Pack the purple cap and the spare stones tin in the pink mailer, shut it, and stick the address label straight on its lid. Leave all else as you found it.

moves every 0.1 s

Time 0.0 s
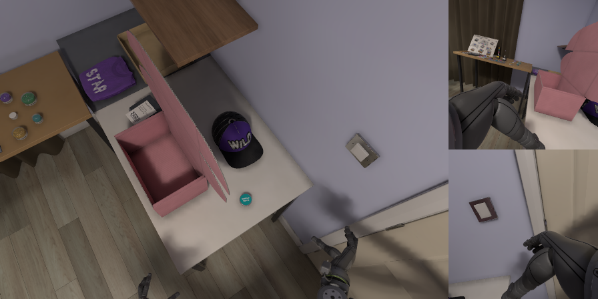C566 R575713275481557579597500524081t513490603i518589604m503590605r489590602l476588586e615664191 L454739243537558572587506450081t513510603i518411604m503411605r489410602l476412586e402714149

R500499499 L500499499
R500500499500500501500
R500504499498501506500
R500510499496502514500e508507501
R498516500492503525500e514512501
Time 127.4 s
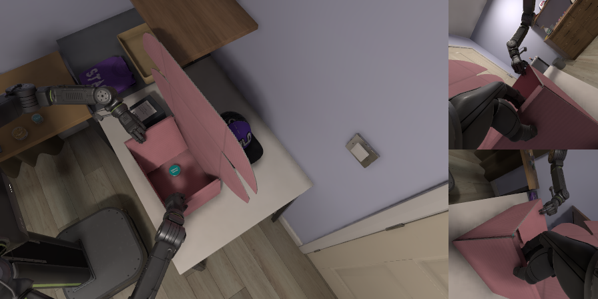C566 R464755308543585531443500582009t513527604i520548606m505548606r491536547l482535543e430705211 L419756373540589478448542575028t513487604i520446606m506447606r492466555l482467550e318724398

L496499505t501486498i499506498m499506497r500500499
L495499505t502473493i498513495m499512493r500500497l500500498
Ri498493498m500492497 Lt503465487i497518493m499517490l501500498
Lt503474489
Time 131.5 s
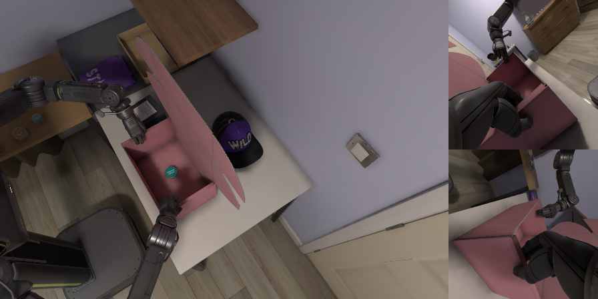C566 R458755305544585530445499584008t513528604i521549605m506548606r491536547l482535543e428704207 L415759373505600494445508583008t513474603i519453604m505453604r491464547l482465542e329717401

R484499495500502500500 L491503493
R487499498 L494503493
R490500500 L496503494
hold
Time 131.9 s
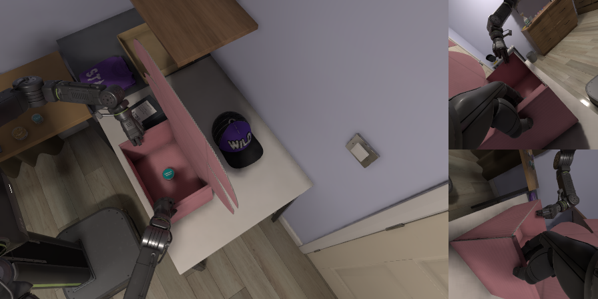C566 R454755305545584529446500584008t513526605i521548605m506547606r491536547l482535543e426703204 L414759371505600494446508584008t513474603i519454604m504453604r491464547l482465542e328717401

hold
L498503498499501500500
hold
hold
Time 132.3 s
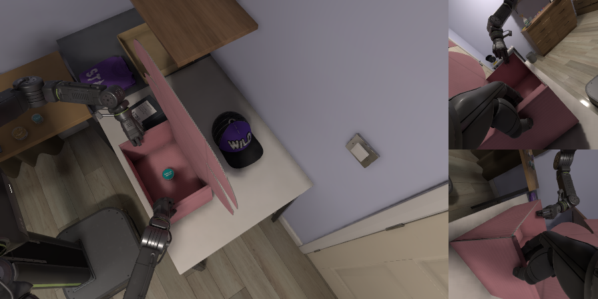C566 R454755305545585529446499584009t513526605i521547605m506547606r491536547l482535543e426703204 L414759371505600493447508584008t513475603i519454604m504454604r491464547l482465542e328717401

Rt502514495i498496498m499493496
L499499500500500500500
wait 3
Rt501512497i500496499m499494497 Lt502489497i500505499m500505498
Rt501505499i500498500m499497499 L498501499t501495499i500502499m500502499
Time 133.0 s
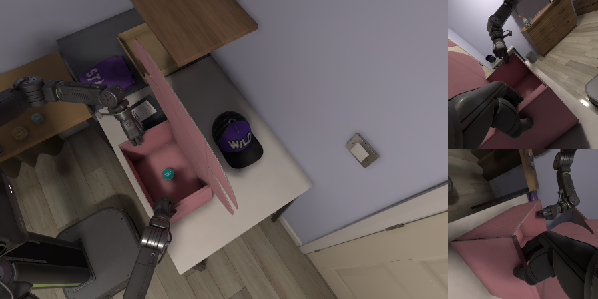C566 R454755305545585529446500584009t513526604i520548605m506547605r491536547l482535543e426703204 L414759371504600494447508584009t513475603i519453605m505453604r491464547l482465542e328717401

Rt500499500i500501500m500501500 L497503499t500501500i499500500m500499500
L497503499t500501500i499499500
Rt500499500i500502500m501502500 Lt500502500i500498500m500498500
Rt500499500i500503500m500503500 Lt500502500i500497500m500497500
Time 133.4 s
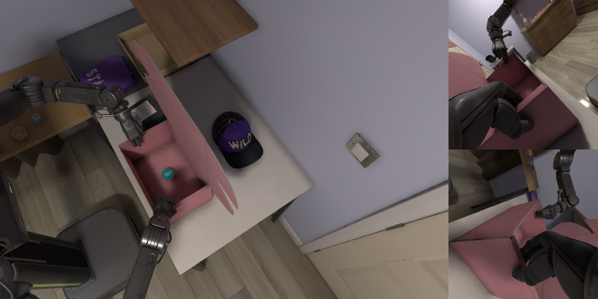C566 R454755305545585529446499584012t513524605i520549605m506549606r491536547l482535543e426703204 L413759371505600494447508584012t513477603i518452604m505452604r491464547l482465542e327717401

R499499500t500496500i500506500m500505500 Lt500504500i500494500m500495500r500500501
Rt500490499i500511500m500513499r500499504l500499501 Lt500510501i501487501m500487501r500502503l500501501
Rt499488499i500511500m500512499r500499503l500498504 Lt500510501i501488501m500488501r500501504l500502504
Ri500508500m500509500r500498506l500499503 Lt500505501r501502508l500501503
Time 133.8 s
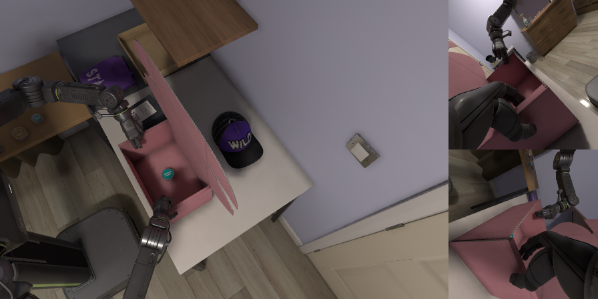C566 R454754305545585529446499584035t513513604i520560605m506561605r491535550l482534545e426703204 L413759371505600494447508584034t513487604i519440605m505439605r491465549l481467545e327717401

Rt500499500i500504500r500499504l500499502 Lt500499500i501496500m501496500l501501505
Rt500503500m499501500r500499504l501499503 Lr500501506
Lt500498500i500499500r500500507l501500503
R500500500r500500502 Lr500500508
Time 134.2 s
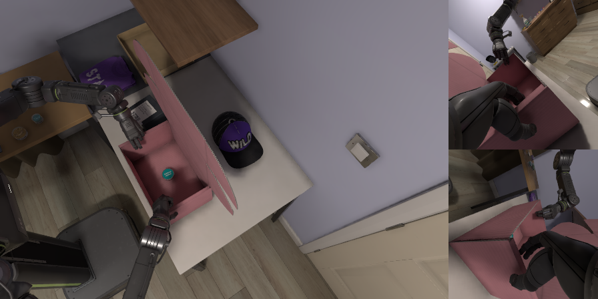C566 R454754305545585529446499584036t513514604i520563605m505563605r491533555l482532548e426703204 L413759371505600494447508584035t513485604i520437605m506437605r492467554l482467549e327717401

R500499499l500500501 L498504501r500500508l500500502
R501499498l500500501 L498504502r499499508
R502499497 L498504502
Rl500500501 L498504502
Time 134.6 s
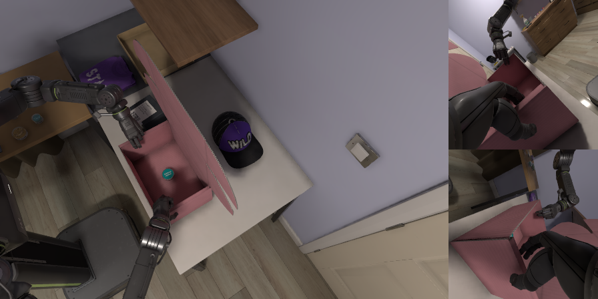C566 R454754304545585529446499584035t513515604i520563605m505563605r491534556l482532549e426703204 L413758371506600494447509584035t513484604i520437605m506437605r491467558l482467550e327717401

R501499498 L498504502
R501496498 L498499502r500499504
R500490499 L499492501
R499482500 L499480501
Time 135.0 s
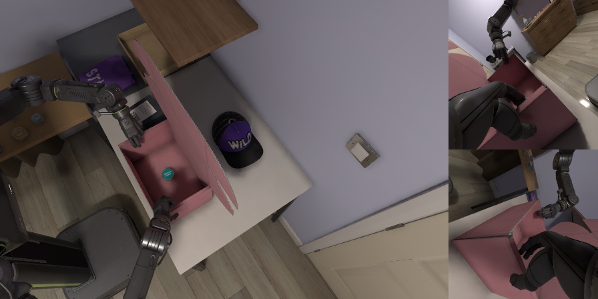C566 R455753303545585529446500584035t513515604i520563605m505563605r491534556l482532550e426702203 L413757372505600494447508584035t513484604i520437605m506437605r491466561l482467550e326717401

R499474500500501500500 L499468500r501500500
R503469497501504501500 L498460500500500501500r500500495e504479509
R509469494502509502500 L498459499r500500494e505475510
R519478489505517503500 L499468499e504480508
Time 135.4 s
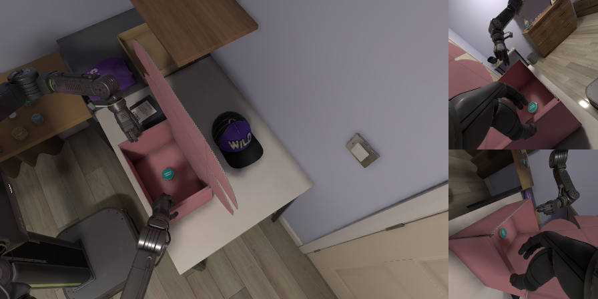C566 R456744303545585528450498587035t513515604i520563605m505563605r491534556l482532550e426699202 L412746372504600494447508584035t513484604i520437605m506437605r492466558l482467550e327711404

R529489485508525505500 L500480500
R536499480510530506500 L500491500
R539502477511532506500
R540503475511532506500
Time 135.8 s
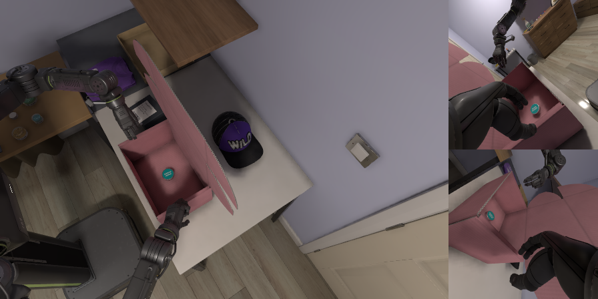C566 R470742295548586520486484598035t513515604i520563605m505563605r491534556l482532550e423697197 L413740372504600494447508584035t513484604i520437605m506437605r492466556l482467550e328708405

R540503473512532506500
R540503473513532506500
R540503472513532506500
R541502473514531506500
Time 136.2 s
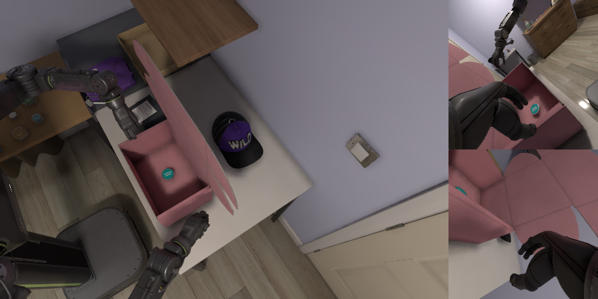C566 R484743285547587515525470592035t513515604i520563605m505563605r491534556l482532550e421698194 L413740372504600493447508584035t513484604i520437605m506437605r492466556l482467550e328708405

R541501473514531506500
R541500476515531505500
R541499478515532505500
R540498480516532504500
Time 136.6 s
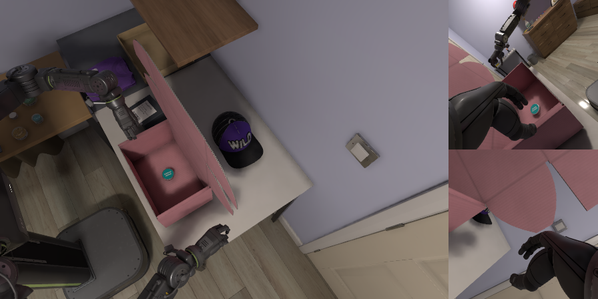C566 R498743277546588514558458570035t513515604i520563605m505563605r491534556l482532550e420703195 L413740372504600494447508584035t513484604i520437605m506437605r492466556l482467550e328708405

R540497482516532504500
R539495484516531503500
R539494485516531503500
R538494486516532502500
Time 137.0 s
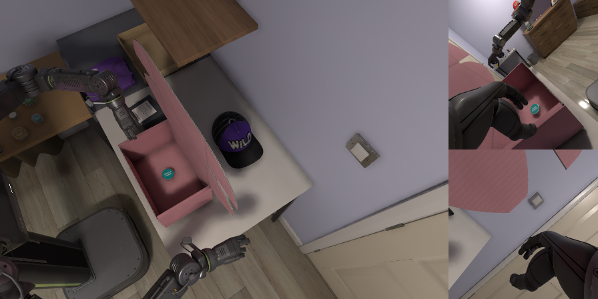C566 R513741271547587514580451534035t513515604i520563605m505563605r491534556l482532550e420712201 L413740372504600494447508584035t513484604i520437605m506437605r492466556l482467550e328708405

R538494487516532502500e509525536
R536493488515531502500
R533493489515529501500
R527494491512524501500
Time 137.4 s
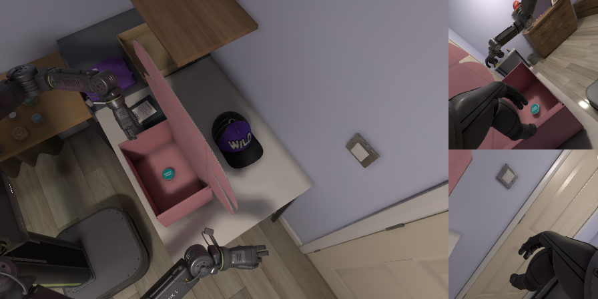C566 R526739267550586513587451494035t513515604i520563605m505563605r491534556l482532550e424720213 L413741372504600494447507584035t513484604i520437605m506437605r492466556l482467550e328708405

R520495494510519501500
R512497496506512500500
hold
hold
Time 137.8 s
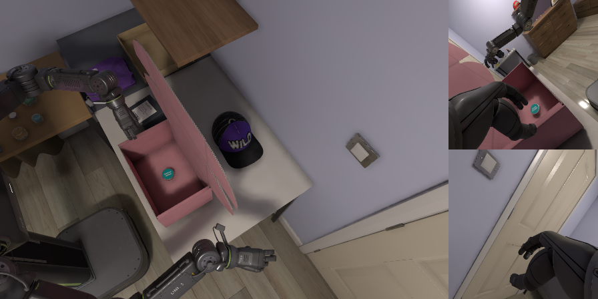C566 R530739265551585512585452479035t513515604i520563605m505563605r491534556l482532550e426722221 L413741372504600493447508584035t513484604i520437605m506437605r492466556l482467550e328708405

R499499500500501500500
hold
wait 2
Rt500499501i500503501m500501501
Rt500492502i499511502m500507502r500499507l501499503
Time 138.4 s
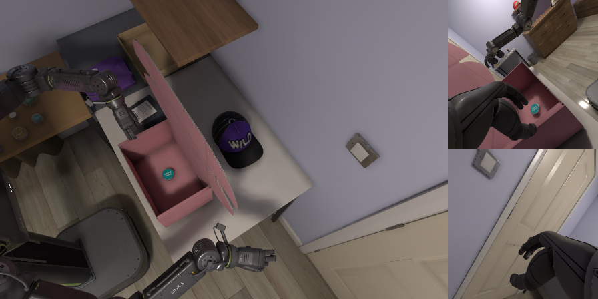C566 R530739265551585512585452479036t513515604i520563605m505563605r491534556l482532550e426722221 L413741372504600493447508584035t513484604i520437605m506437605r492466556l482467550e328708405

Rt500483501i499518501m499516501r499506529l501499518
Rt500478499i498519499m499520500r497533545l498516537
Rt500482497i498516497m499520498r498553538l494545536
Rt500490498m499512499r499550518l492553518
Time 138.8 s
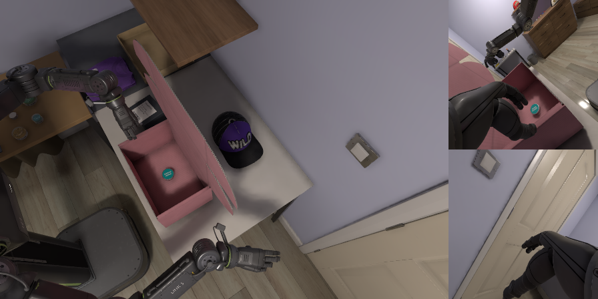C566 R530739265551585512585452479079t513493604i518585606m504584606r489560601l480546587e426722221 L413741372504600493447508584035t513484604i520437605m506437605r492466556l482467550e328708405

Rr501525502l496536501
Rr500511498l499518494
Rl501508496
Rr500504499 B499498501
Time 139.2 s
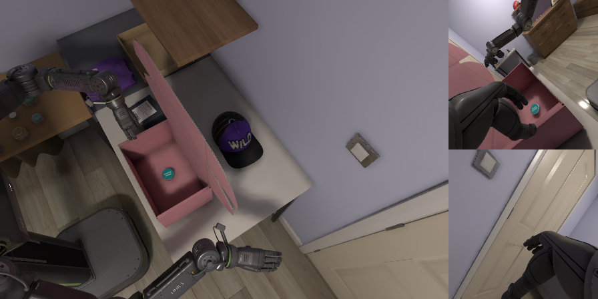C566 R530739265551585512585452479081t513490603i517589604m503589605r489589603l476586587e426722221 L413741372504600493447508584035t513484604i520437605m506437605r492466556l482467550e328708405

Rl500502499 B497492504
B494485508
B491479511
B488473514
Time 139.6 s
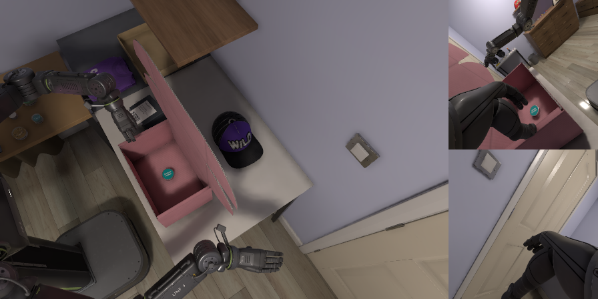C566 R531738264551585512586452480081t512490603i517589604m503589605r490590602l476588586e428722217 L412741368504600493445508583035t513484604i520437605m506437605r492466556l482467550e326708399

B485466517
B483460520
B481456523
B480451525
